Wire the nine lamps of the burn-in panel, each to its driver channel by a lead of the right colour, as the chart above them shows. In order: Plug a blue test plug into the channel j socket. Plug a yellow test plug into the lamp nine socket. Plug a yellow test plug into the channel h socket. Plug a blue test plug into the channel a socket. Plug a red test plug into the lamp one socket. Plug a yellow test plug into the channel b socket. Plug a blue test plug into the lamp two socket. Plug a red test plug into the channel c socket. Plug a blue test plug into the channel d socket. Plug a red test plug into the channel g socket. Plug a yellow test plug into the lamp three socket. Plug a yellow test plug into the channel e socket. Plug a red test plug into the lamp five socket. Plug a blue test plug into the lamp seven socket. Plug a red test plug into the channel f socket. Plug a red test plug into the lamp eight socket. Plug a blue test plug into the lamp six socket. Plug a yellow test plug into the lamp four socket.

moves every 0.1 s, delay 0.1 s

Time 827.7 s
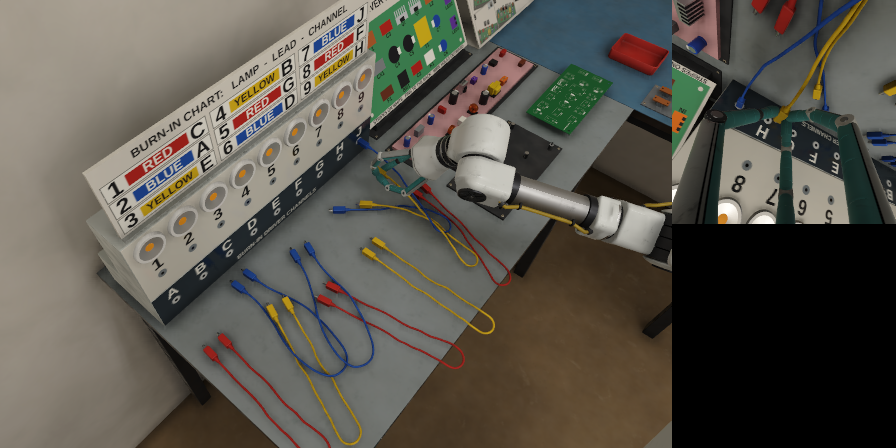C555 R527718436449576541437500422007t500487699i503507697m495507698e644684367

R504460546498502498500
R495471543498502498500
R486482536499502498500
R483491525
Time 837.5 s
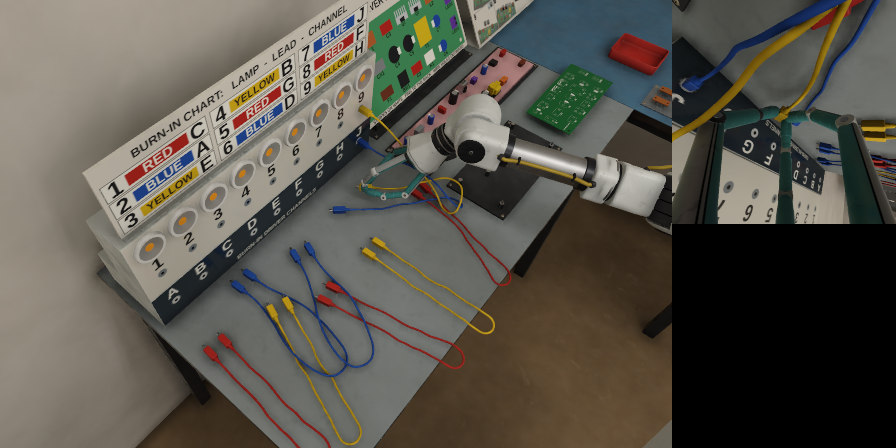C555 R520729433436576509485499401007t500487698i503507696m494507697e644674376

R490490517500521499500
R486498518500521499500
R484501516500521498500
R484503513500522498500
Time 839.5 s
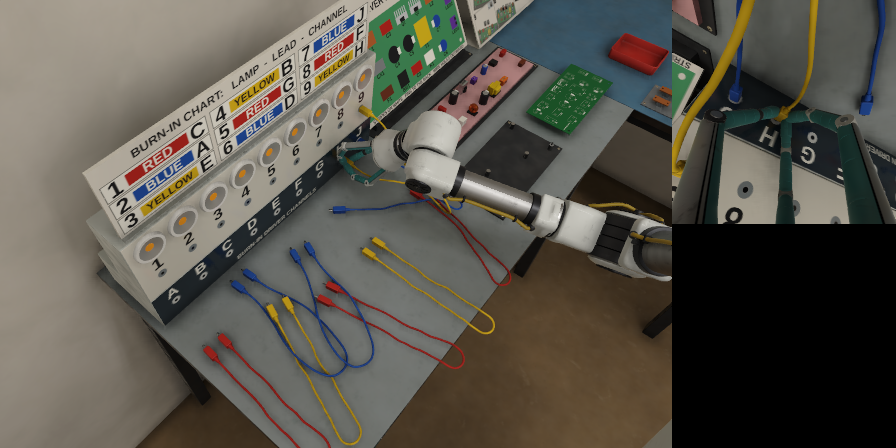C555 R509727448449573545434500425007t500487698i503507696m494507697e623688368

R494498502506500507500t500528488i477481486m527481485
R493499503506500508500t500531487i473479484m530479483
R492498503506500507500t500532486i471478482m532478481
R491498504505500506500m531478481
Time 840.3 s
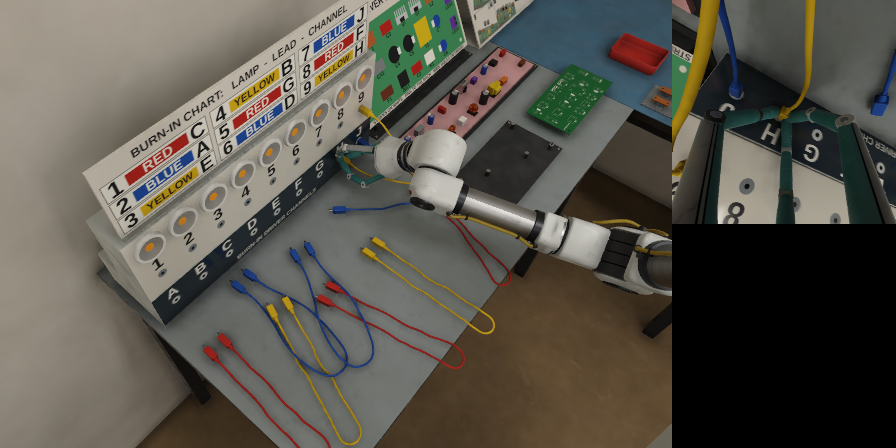C555 R507727450442563552433500425006t500488698i503507696m496507697e624692362

Rm531478481
hold
R493497501
R497498499
R500499497t500524491i478483488m524483487
R501499497t500508497i492494496m509494496
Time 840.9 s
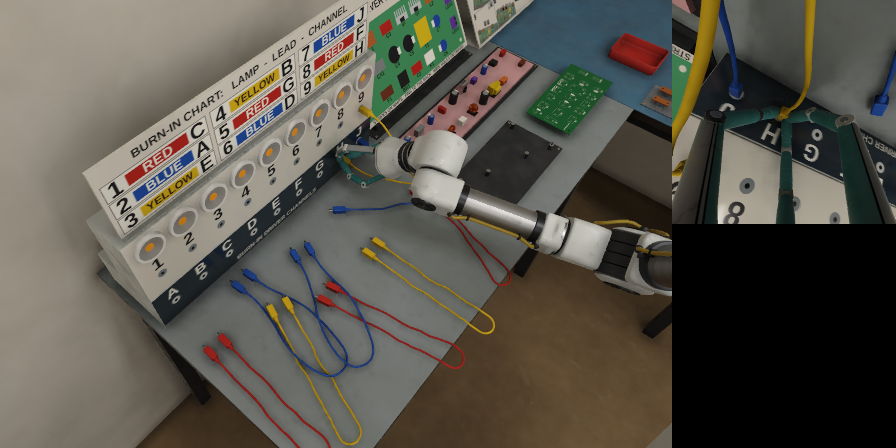C555 R507727450441562552434500425006t500487698i502507696m495507697e625692362

R501498496t500499500i501500500m501500500
R506495493i501501500m500501500
R512491487500500499500t500499500i502501500m499501500
R520484477498500497500m499501499
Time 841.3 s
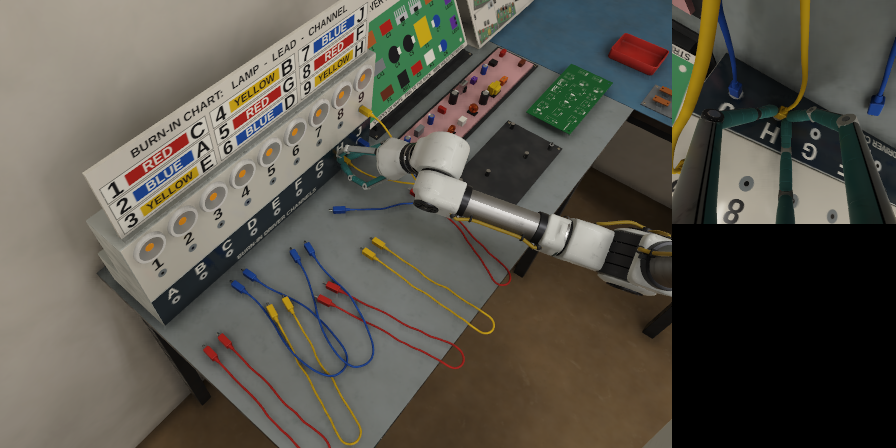C555 R508727449441562552434500425011t500484699i505508696m493508698e626692361

R521480468496500495500t500499499i501501500e522496500
R509481459495499493500t500499500i504501501m496502500e510498500
R492486451494499493500i507501502m494501502e492502499
R475490448494499492500t500499501i508501502m493501502e474505499
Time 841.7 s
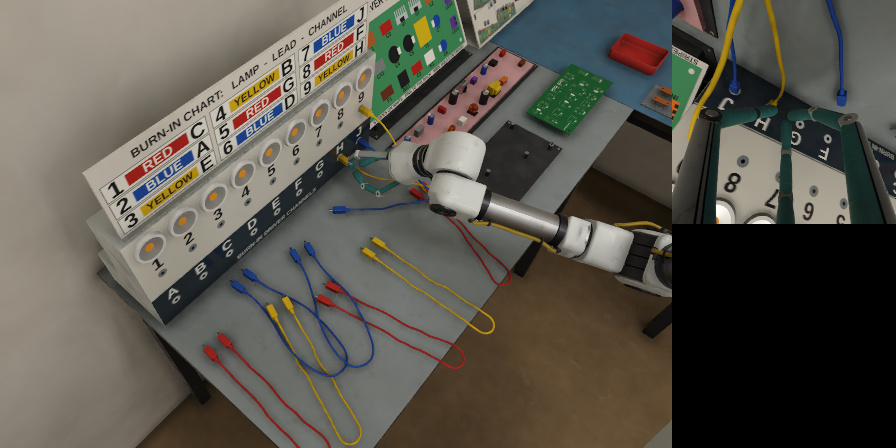C555 R514722437444567549434500425015t500483698i508509697m491509697e633692361

R465493449494499492500t500499501i506500502e461507498
R460495450493499492500t500499501m497500501
R459496451493499493500i502500501
R459496451494499493500
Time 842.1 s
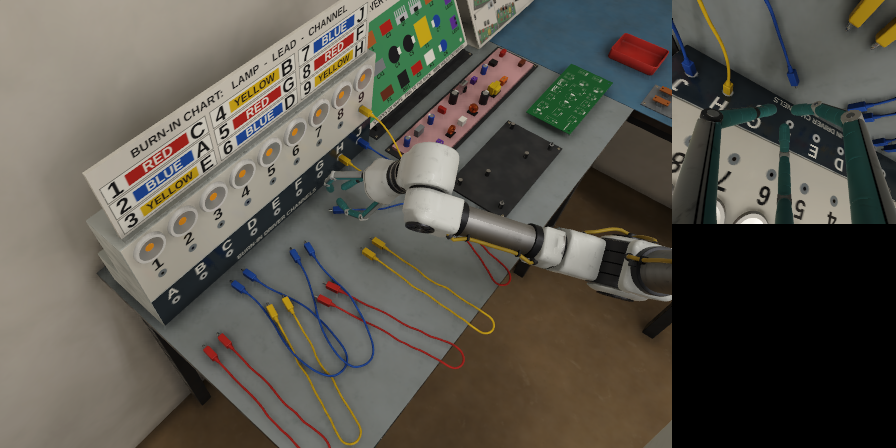C555 R502720419451576543435500424023t500482700i515509699m484509699e621694359

R459496451494499492500i501500500
R459496450494499492500
R459496451494499492500
R459497451494499493500e445496484
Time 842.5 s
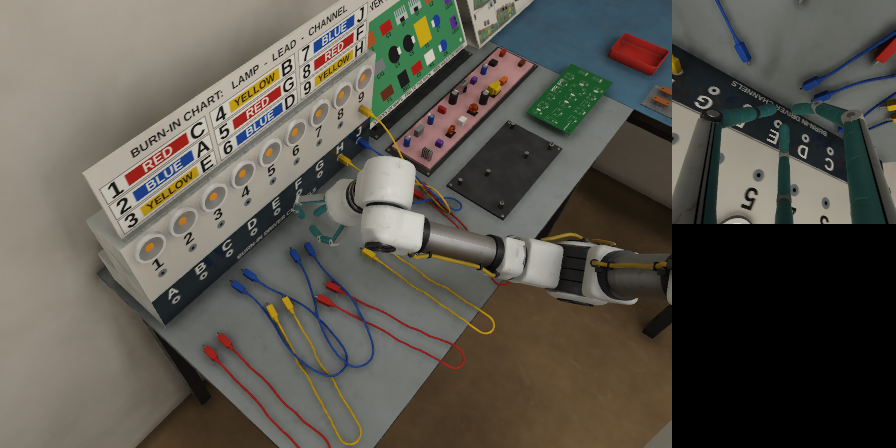C555 R488720402457583536436501423024t500482700i516509699m484509699e603694357

R459496451494499493500
R458496450493499493500
R458497451494499493500
R457499454494499493500
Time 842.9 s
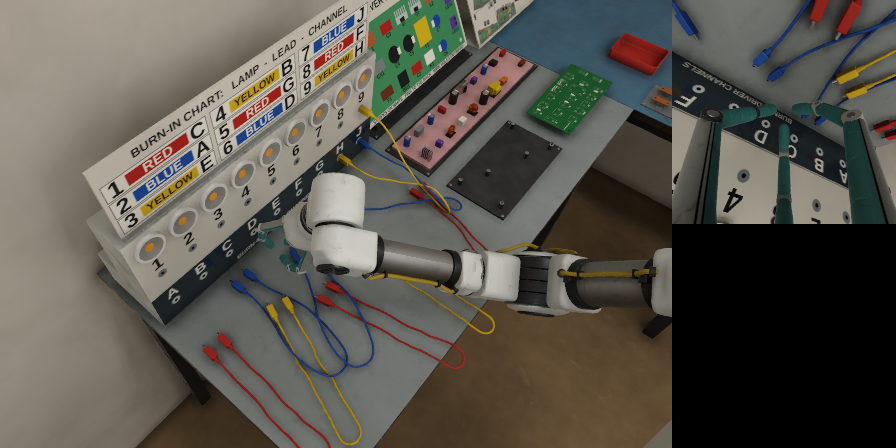C555 R474720385465589529437500423024t500482700i516509699m484509699e584693351

R456503460494499492500
R457509476494499492500
R462515493494500493500
R472516506496500496500
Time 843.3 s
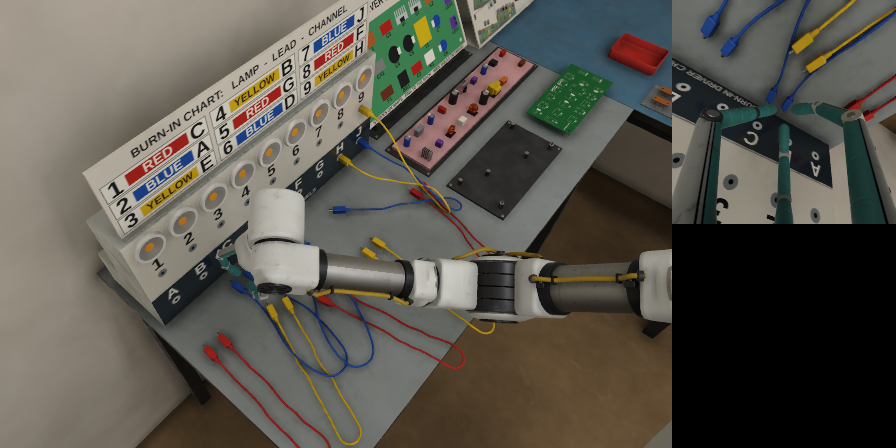C555 R459722373474594522437501422024t500482700i516509699m484509699e565686345

R482512509
R491506506
hold
hold
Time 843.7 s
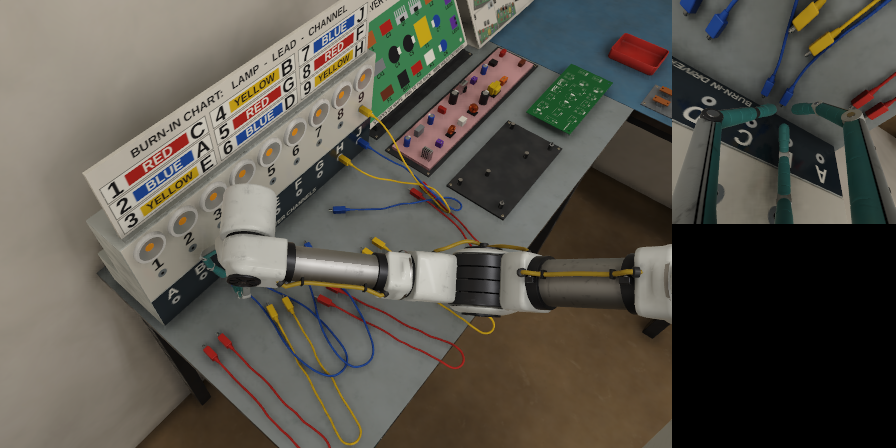C555 R453727375476595519437500422024t500482700i516509699m484509699e557680345

hold
hold
R501505499500499500500
R501512498500498500500
R502520497500497500500
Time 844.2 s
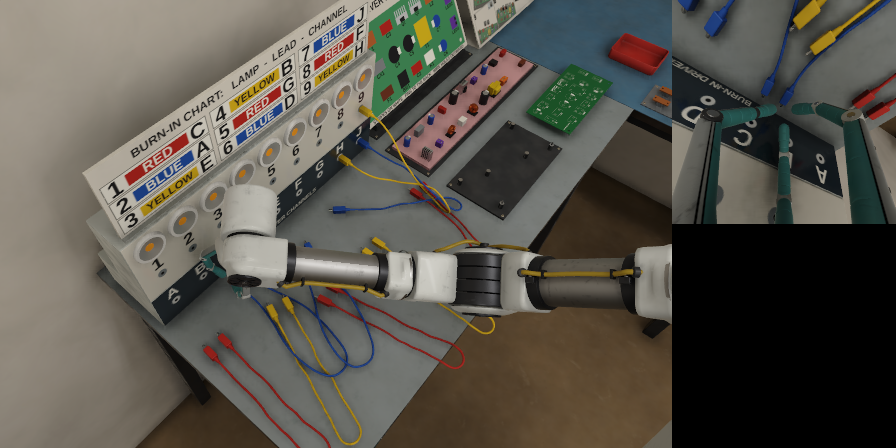C555 R453728375476595519438500422024t500482700i516509699m484509699e558680345

R502524497500497500500
R502521498
R501516498
R501510498
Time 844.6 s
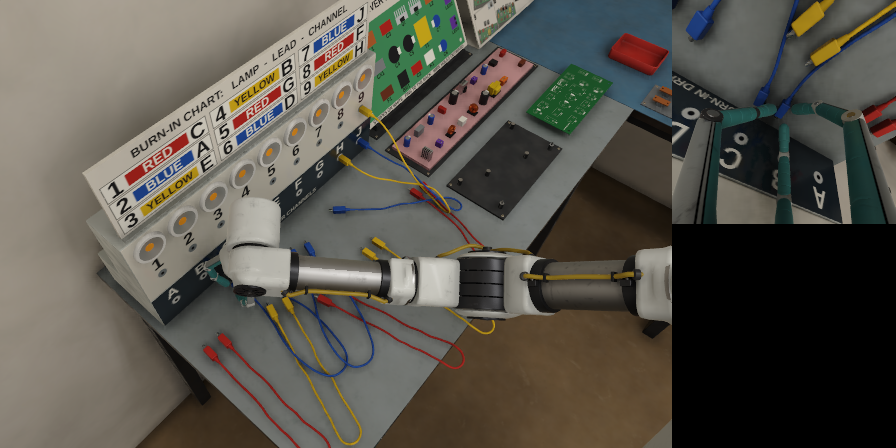C555 R453736375475595518440500420024t500482700i516509699m484509699e559682344

R500507498
hold
Ri502501502
Ri503502503
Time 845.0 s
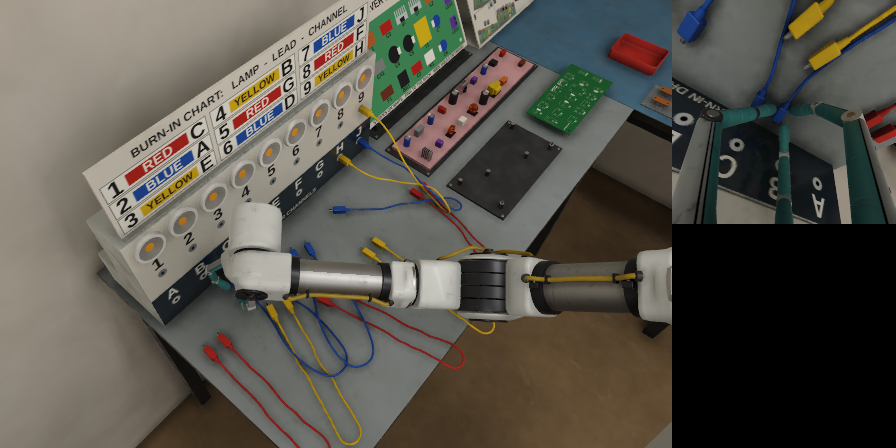C555 R453737374475595518440500420023t500481700i514508698m484509699e560682344

Rt500503500i502501502m502499500
Rt500506500i499499502m504497500
Ri499499502
Rt500501500i503502502m504497500
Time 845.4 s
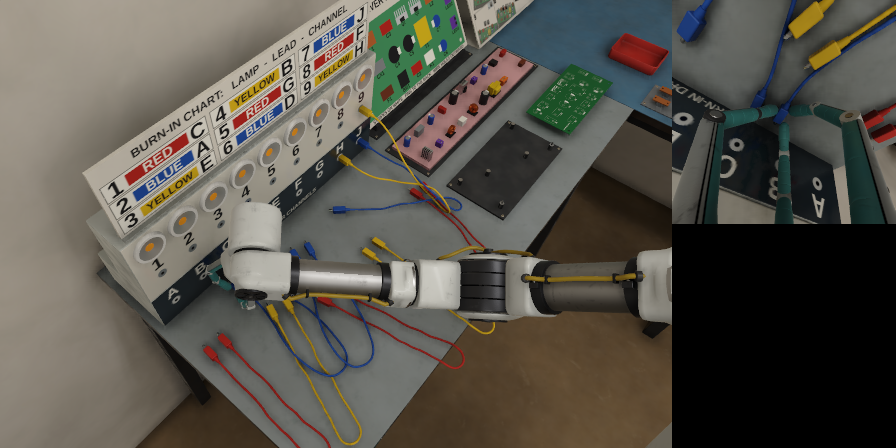C555 R453737374475595518440500420018t500484700i512507698m486508700e560682344

Rt500505498i499499500m504497498
Rt500508497i497497499m506496497
R501503500501500501500
R502504499505500506500i497496499
R504505497510500512500
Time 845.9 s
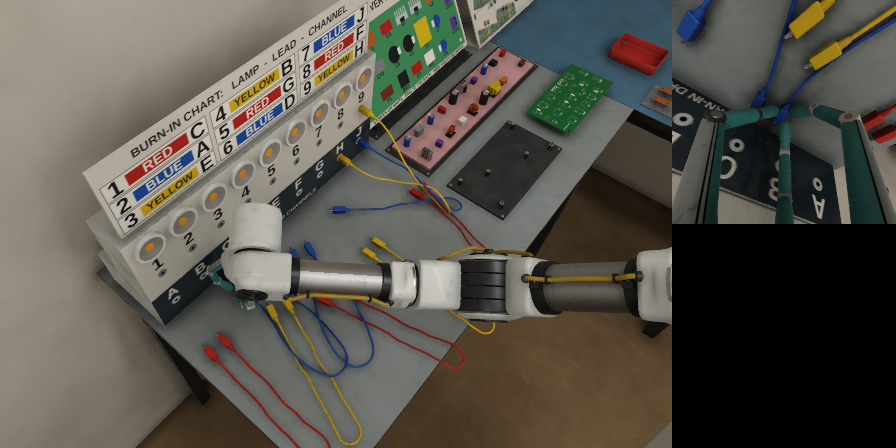C555 R453738375474595519440500420014t500486699i510508697m489508699e560682344

R505505496513500517500m503495499
R506505496514500519500
R505506496514500519500i501495501
R504506496513500518500
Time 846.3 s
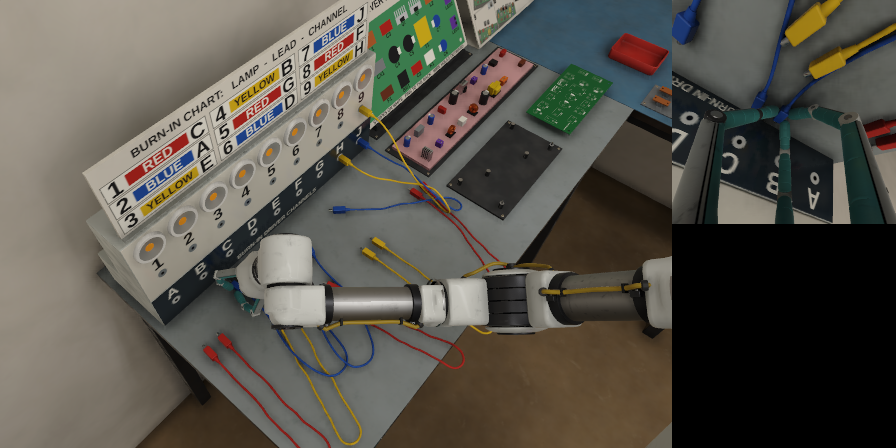C555 R453738375457584532440500420012t500486699i508508696m489508699e572691343

R503505496509500513500
Ri505495501
hold
hold
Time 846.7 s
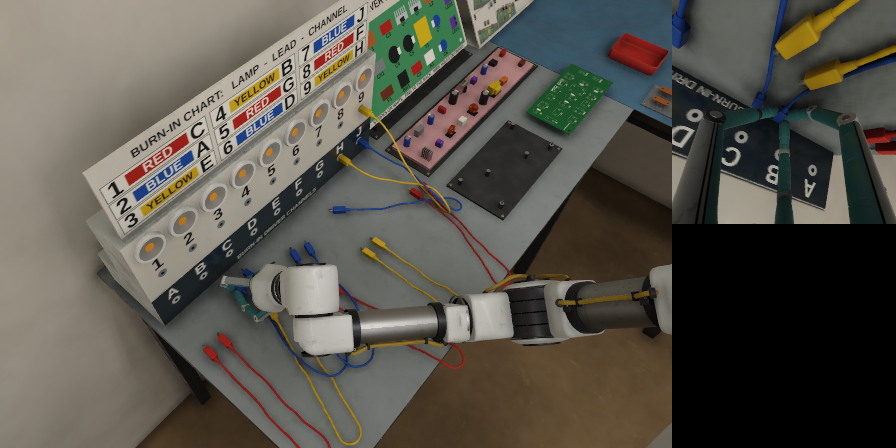C555 R453738374446574540441500420011t500485699i506506696m490507699e582697341

R500503500501500500500i506496502m502495499
hold
hold
Rt500512496i504494501m505493497
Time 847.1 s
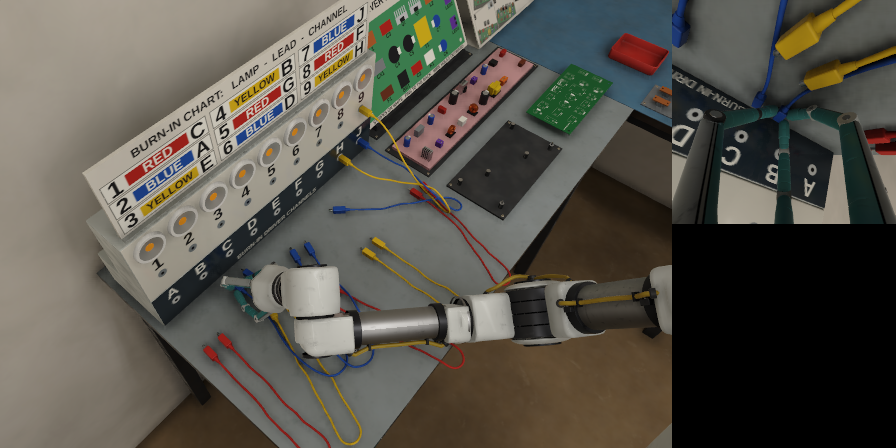C555 R453738374445574540441500419011t500485700i506506696m490506699e582697341

R501503499t500520493i494487497m515486492
R504501497t500529488i483480491m526480485
R508498493t500531487i482479489m527479484
R515492487499501499500i483478489m521479487
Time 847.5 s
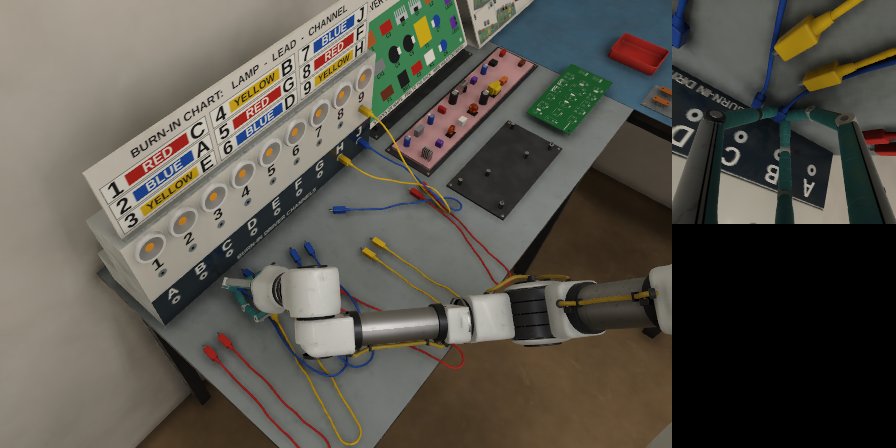C555 R454738374446574540441500419007t500486699i504506696m495505697e583697341

R520485481499502499500t500529488i484478489m519479488
R514472478499502499500t500522491i493483494m510484493
R502464476499502498500t500522492i494483495m508485494
R483468471498503498500t500523491i493482494m509484493
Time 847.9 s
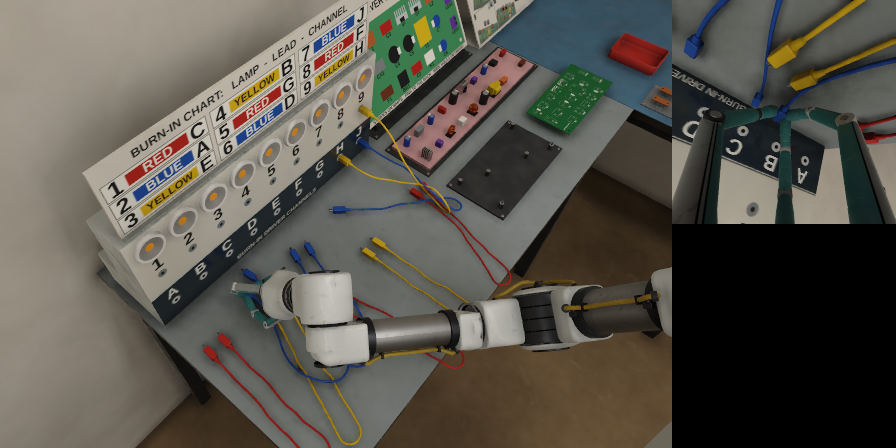C555 R459732368447575540439500421007t500485699i505505696m495505697e586699339

R468478466498503497500t500525491i495483495m507485494
R457488464499503497500t500524491
R454493467499502497500m506485495
R456498479499502498500
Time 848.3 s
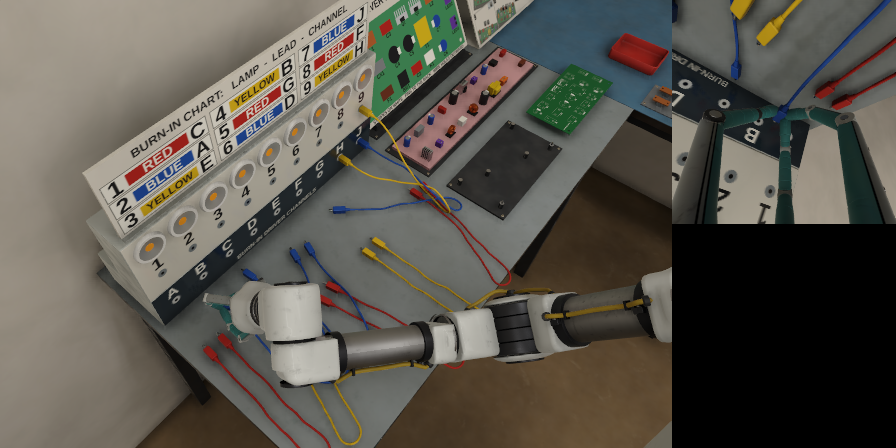C555 R448725357451577540437500423007t500485699i505505696m495505697e573695333

R462502492499502499500t500522493i485490493m516489492
R473504502499502499500
R483504506499501500500t500524491i482487491m519486490
R491501505t500521492i485486492m516485491
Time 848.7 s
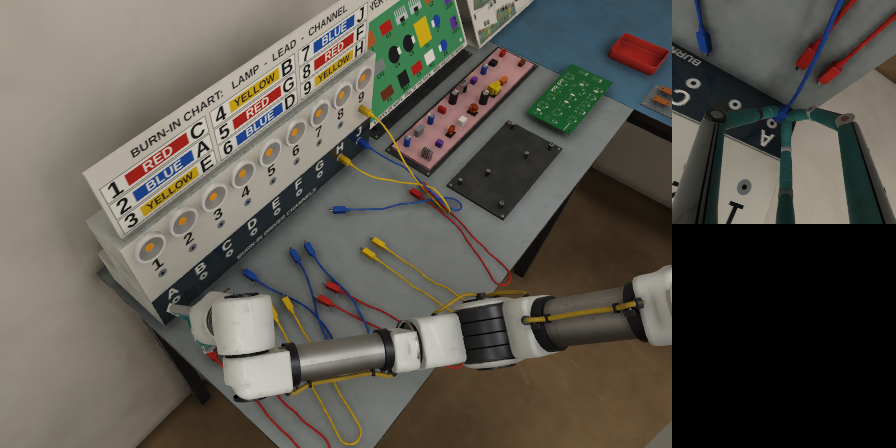C555 R436727354454579541435501424007t500486699i505507696m496507697e559688328

Rt500520492i486486492m515486491
Rt500520493
hold
hold
R496500502497503497500t500523491i483484490m518484489
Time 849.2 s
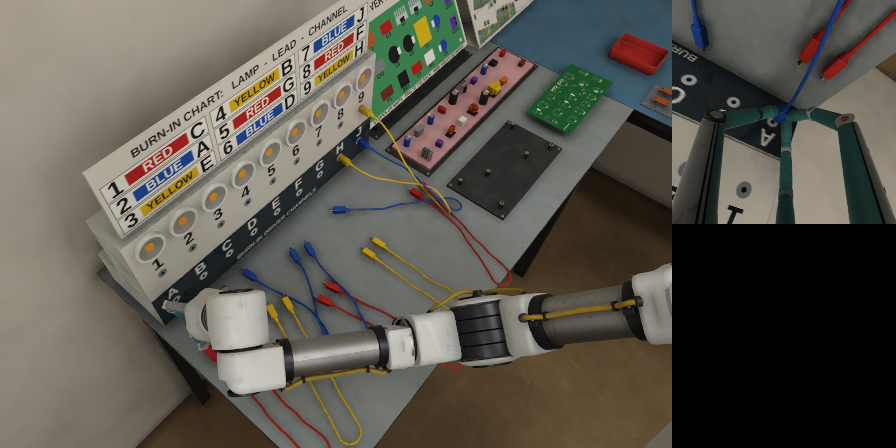C555 R434727356453579540435500424007t500486699i505507696m496506697e557686329

R492500505495506494500i482484490m519483489
R490499505495505494500
R492500503498503497500
R495499503500501501500
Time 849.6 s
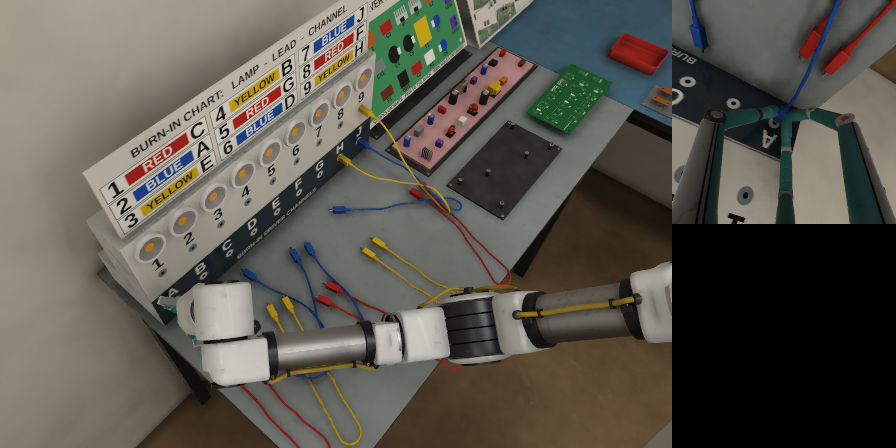C555 R432727357459583539431500427007t500486699i504506696m496506697e552682328

R496498502503500504500
R496499503505500505500
R495499503506500507500t500527489i478481487m522481486
R494498504507500507500t500530487i475479484m525479484
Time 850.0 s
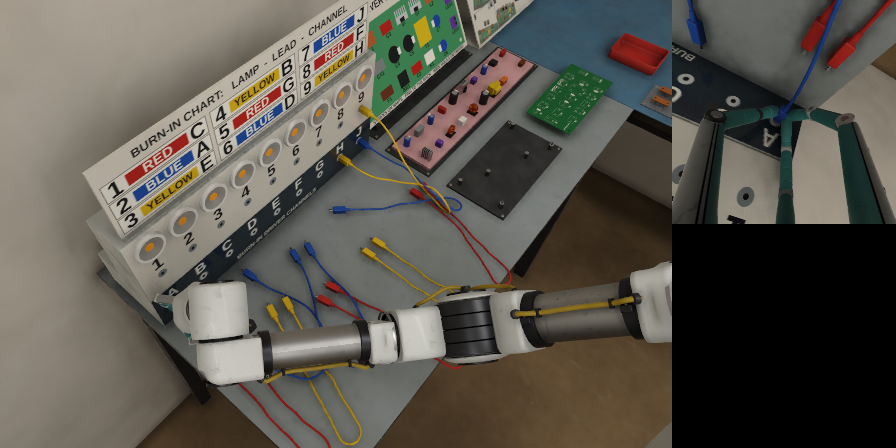C555 R431728358458581541430500428006t500486699i505506696m496506697e551682328

R494498504506500507500t500533485i471477481m528477481
R493498505505500506500i470480482m529479481
R492498506m529479482
R493498505502499503500
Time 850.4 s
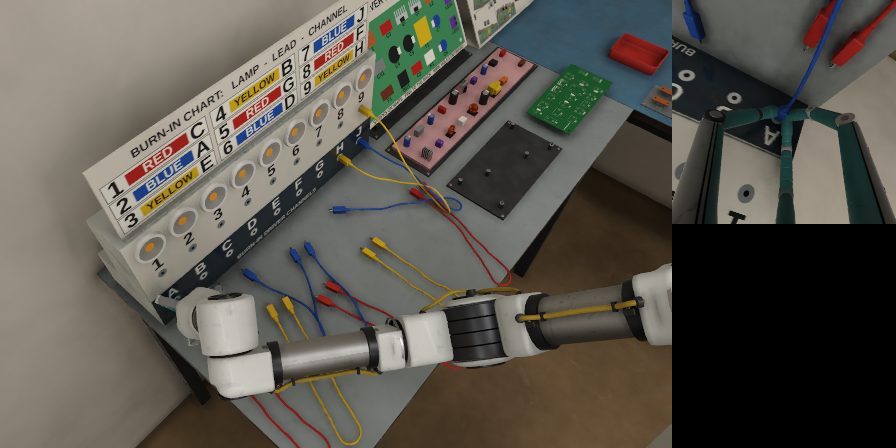C555 R430727359452575546430499429006t500486698i505506696m498506696e554684328

hold
hold
hold
hold
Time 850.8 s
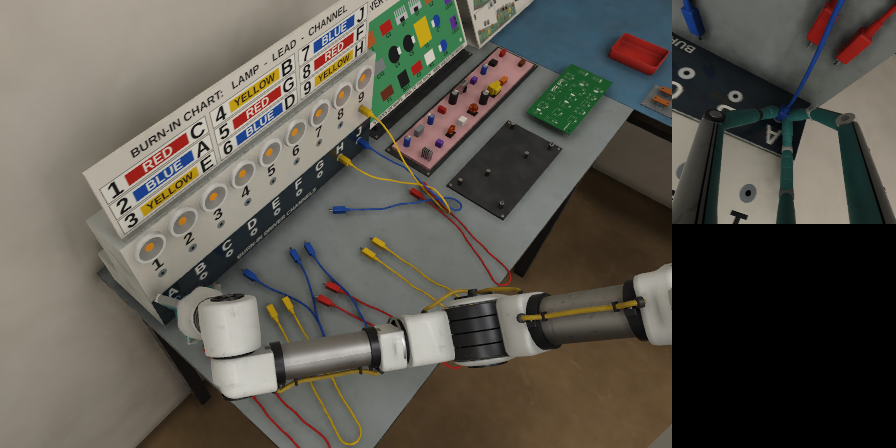C555 R429727360451574546430499428006t500487698i505506696m498507696e554684328

R498499499
R501500497t500525490i477484487m522483487
R501500497t500508497i492494496m508494496
R502499496t500499500i501500500m501500500
R505496493498499498500t500499500i501500500m500501500
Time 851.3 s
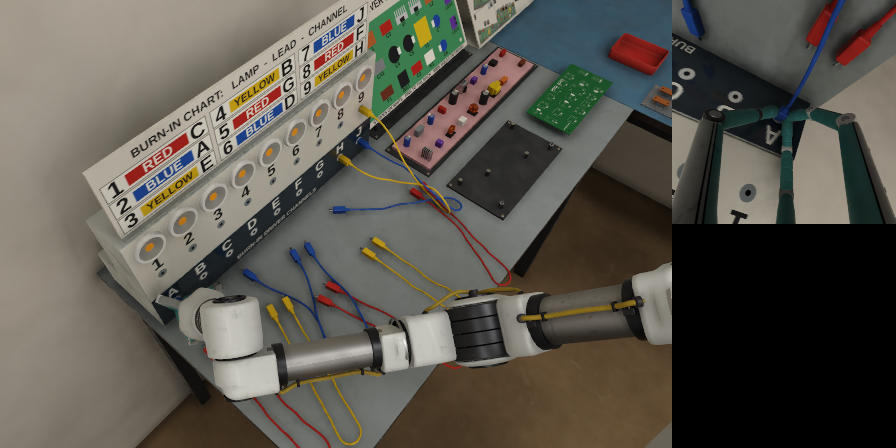C555 R430727360450573547430499428008t500486698i505507696m497507697e555685328

R510491489496499495500t500499499i502501500m499501499
R517484484493499492500t500499499i502501500
R524478480491500489500t500499500m499501500
R533478483489500487500i502501501m496501501
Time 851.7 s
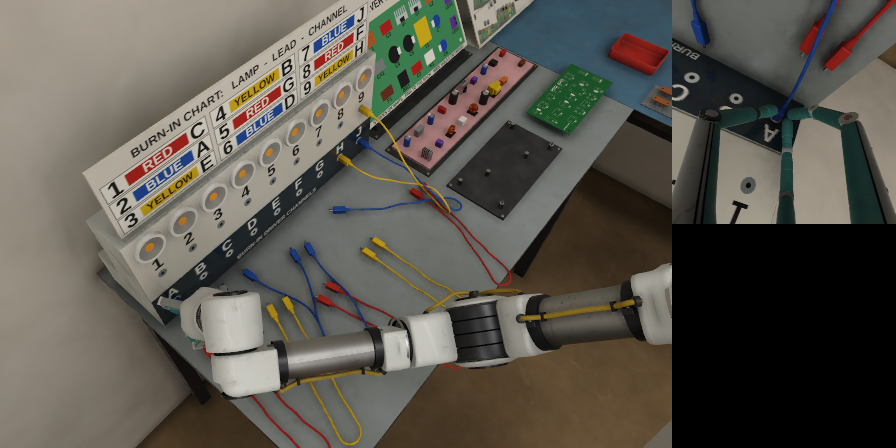C555 R434725356455579542431499427012t500483698i508508697m495508696e556685328

R539482488488499486500i505501502m492501502
R537496496488499486500t500499501i506501502m492501502
R529508501489499487500i505501502m493501502
R517516503490500488500i503500501
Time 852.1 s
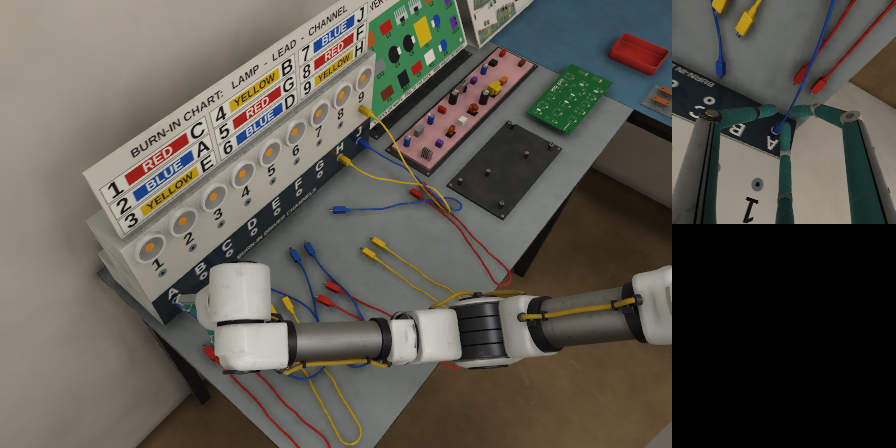C555 R447721351468590529432499427021t500482699i514509699m487509698e556686327

R507516502492500490500
R502510500i501500500
Rm499500500
hold
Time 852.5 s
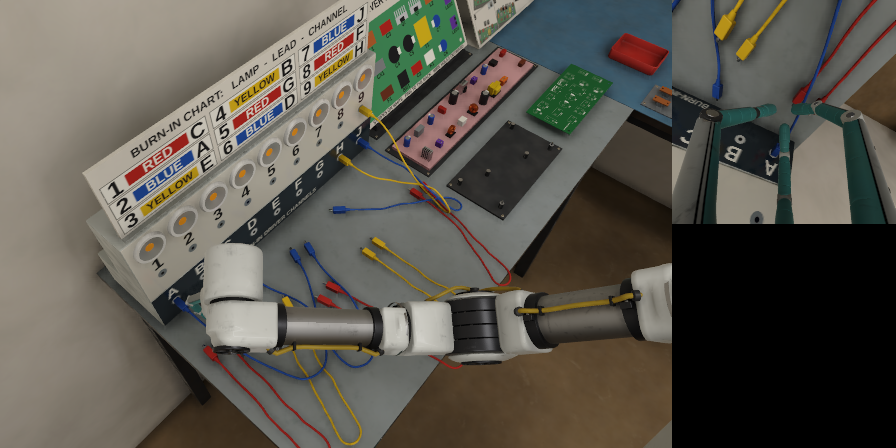C555 R450727352477595521432500427024t500481699i516509699m485510699e554684328

hold
R505502496
R509505493
R510510493500499500500
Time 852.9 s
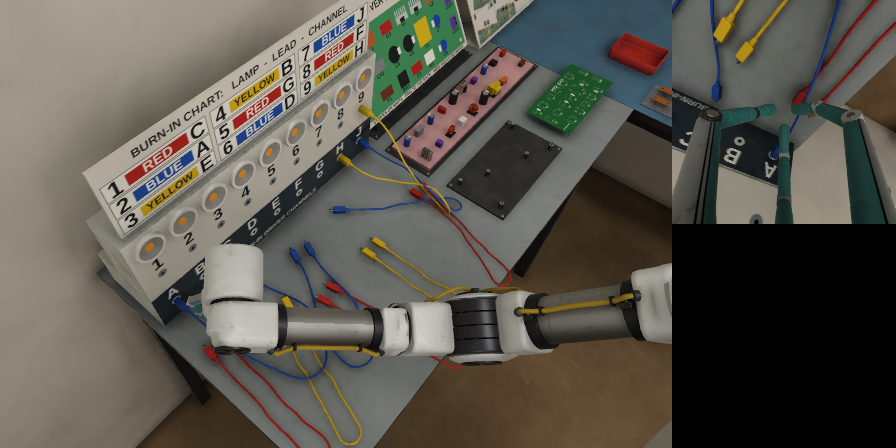C555 R451727351477595521432500427024t500481699i516509699m484510699e554684328

R506514495
R501516496
R497516494
R494510491500499500500
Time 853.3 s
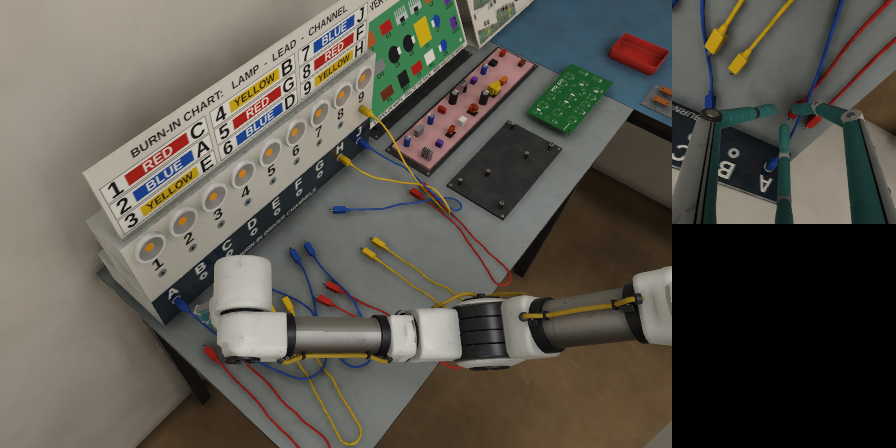C555 R453733350477595521432500426024t500481699i516509699m484510699e557687327

R491506488
R491507489i502502501
R493510491i504504502
R496511494i506506503
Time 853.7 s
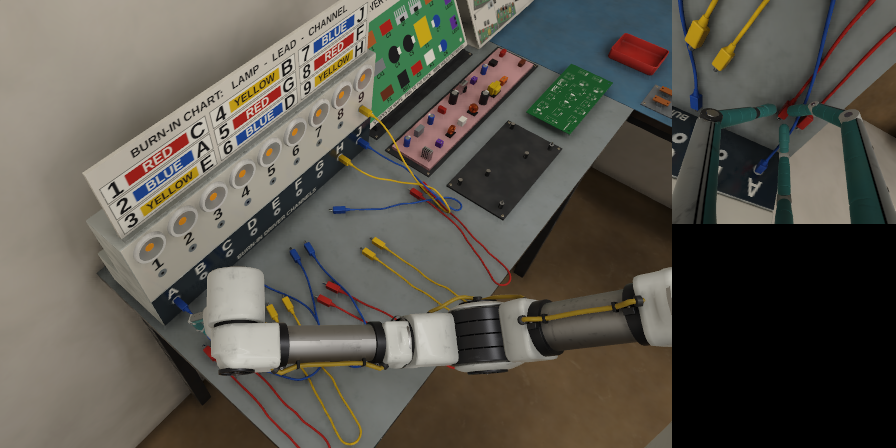C555 R450735347477595521433500426020t500481699i511504696m484510699e556686326

R499511497t500502500i504506504m502499500
R499510498t500505500i503505505m504498500
R500509499m504498500
Rt500499500i505505505m504498500
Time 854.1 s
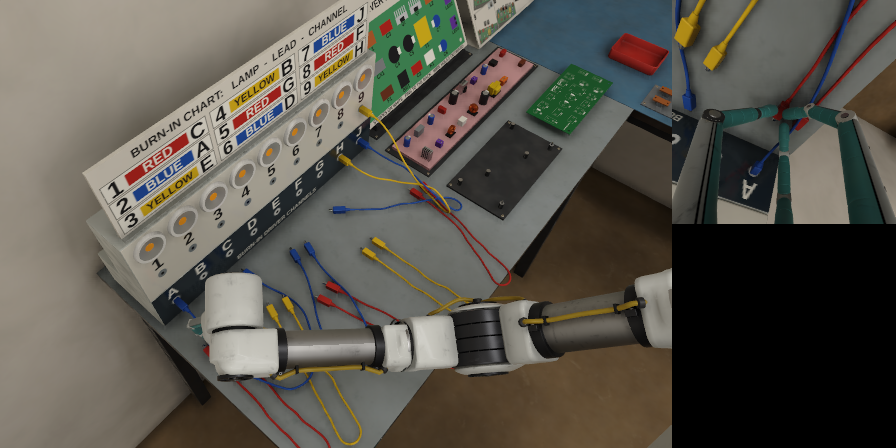C555 R450736346477595521433500426011t500484700i504501694m486508699e555686325

Rt500499500i505504506m504498501
Rm504498500
Ri506503506m505497500
Ri505503506m505497500
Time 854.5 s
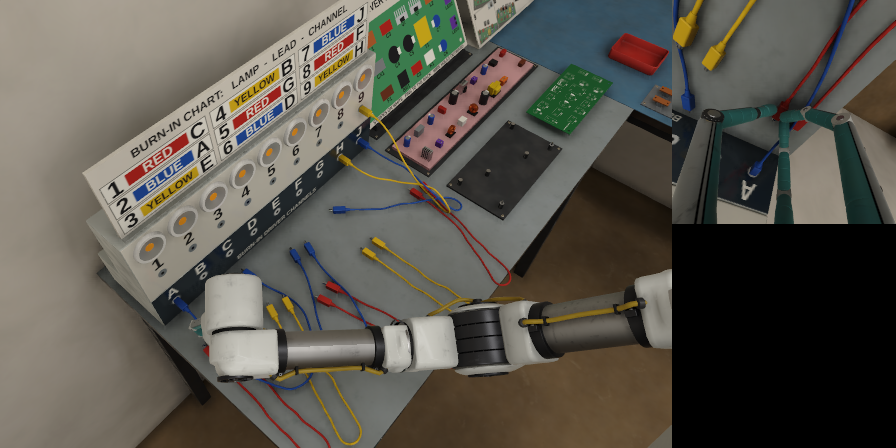C555 R449736346476595521433500426006t500482700i500500694m491505700e555686325

Rm505497500
Ri505502505m507497499
Ri504502505m508496499
Rm508496498
Ri504503505m509494498
Ri503503504
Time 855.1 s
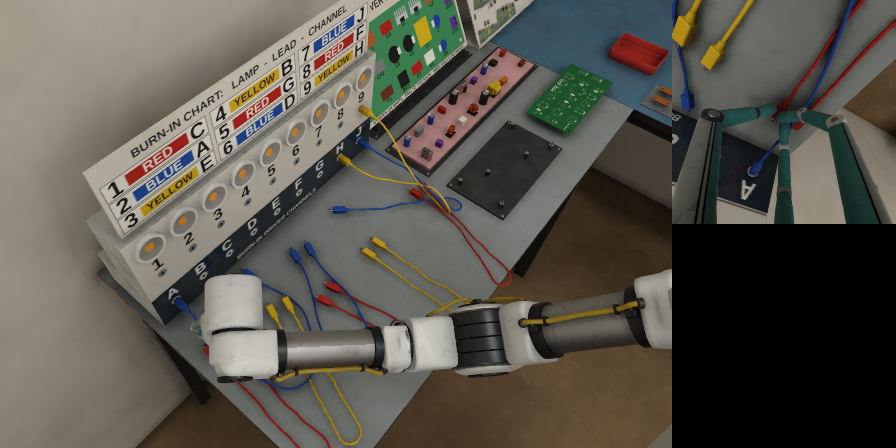C555 R449736345476595521433500426009t500482700i496497695m493505702e555686325

Ri503503504
Rt500506498i503503502m509493495
R502505500501500500500t500508498i502502502m511491494
R503506499505500505500
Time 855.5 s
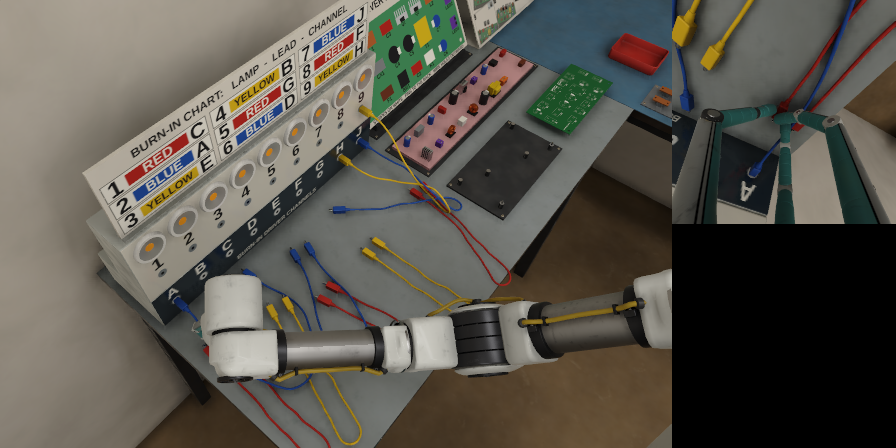C555 R449737346476595521433500426009t500483699i493495694m496505701e555686325

R504507497510500511500
R506508496513500515500
R506508496515500517500
R505507495515500517500
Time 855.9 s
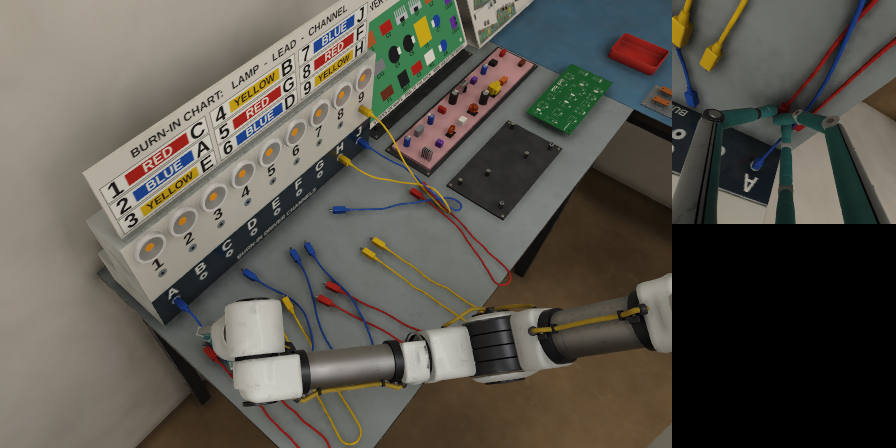C555 R449737346464588532433500426008t500484699i492494694m498505701e562691324

R505507495515500517500
R504506496510500512500
hold
hold
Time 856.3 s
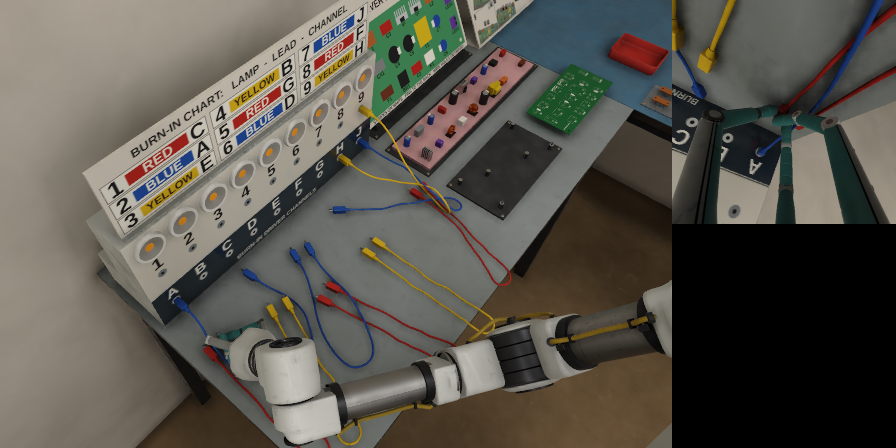C555 R450738346450574545433500426010t500484699i490494693m498505701e574698324

hold
hold
R502501504495500494500
R502499509490500488500
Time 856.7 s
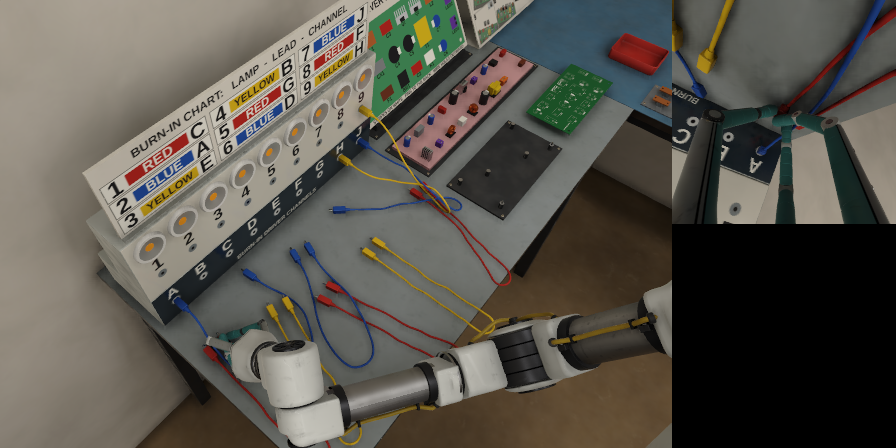C555 R450738346450574545433500426010t500484699i490494693m498506701e575699324

R503498514486500483500
R504498516485500482500
R504497515484500481500
R503497514485500482500m507490497
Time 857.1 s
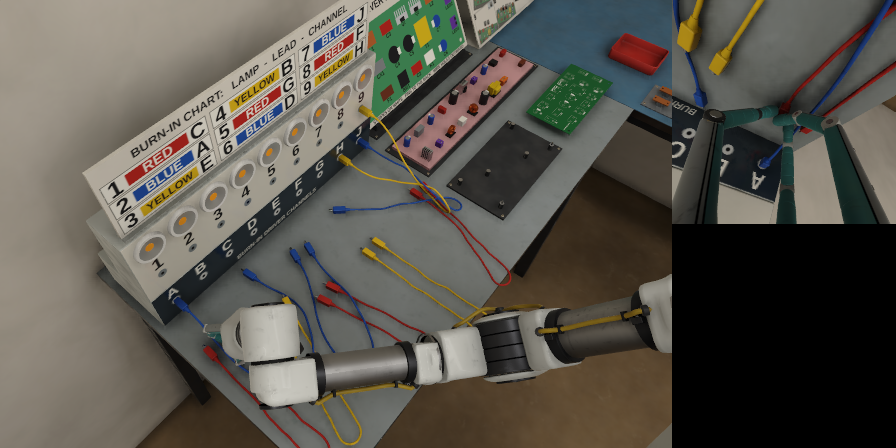C555 R451737349464588532433500425009t500485699i491495694m501507700e567694325

R502498510489500487500t500502499i510506504m500494498
Rt500496500i521512505m486502500
Rt500492500i528516506m478507501
Ri530517507m477507502
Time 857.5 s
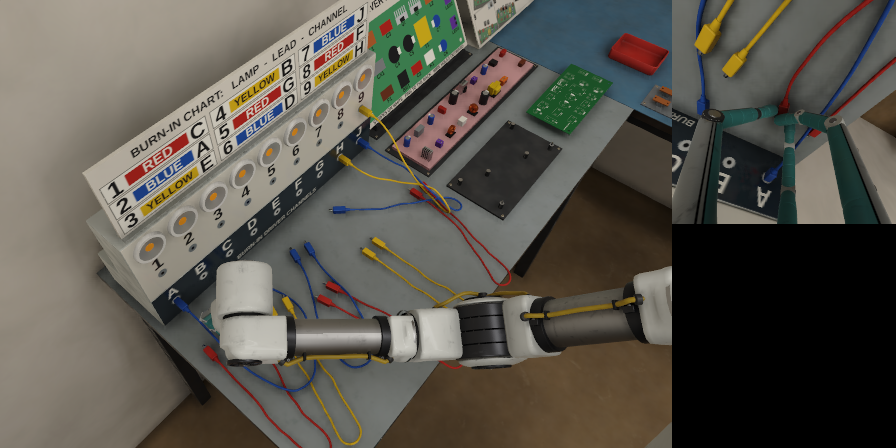C555 R452737352476595521433500425010t500482699i495497693m498510698e558687328

R502502499i531517507m482503501
Ri530516507m493499500
Ri532516508m499497500
R502504497t500502500i519508508m502498500
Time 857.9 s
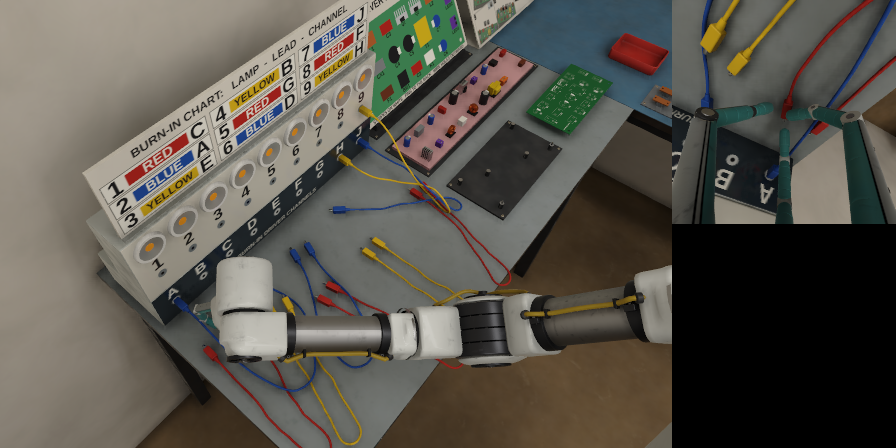C555 R452736352476595521433500426027t500477699i508507693m477513700e558687328

R501496497t500504500i511503506m505498500
R501487500i505498504m505498500
R499472501i496497500
R499470500t500503499i495497498m504497498
